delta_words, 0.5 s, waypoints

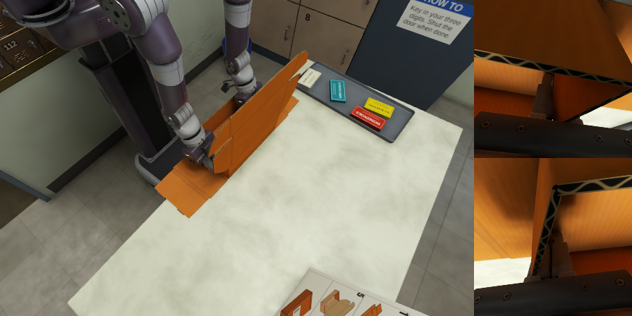R -80 700 377, 36 90 -25, 56 0 83, 7. L 68 700 573, 34 90 -27, 61 0 79, 8. Base. Camera 1519, -1 86 51, 100 1 0

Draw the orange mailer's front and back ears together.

R right 4 down 2 ccw 2 close 1 L left 4 down 9 away 5 ccw 2 close 1 B500500500
